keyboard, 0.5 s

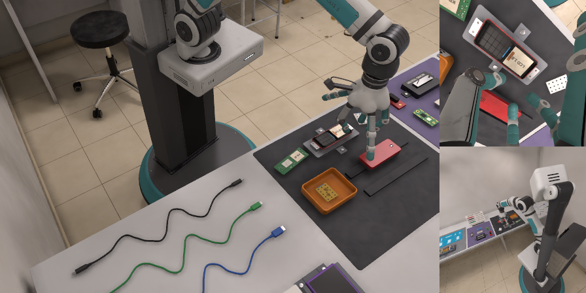R 342 741 694, -2 100 -1, 95 2 31, 45, tips 0 -31 147, 113 -37 129, 18 24 147, -18 25 146, -113 -37 129. Base. Camera 811, -3 76 65, 100 3 0

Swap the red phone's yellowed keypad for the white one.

> d48 f16 w81 e8 l1
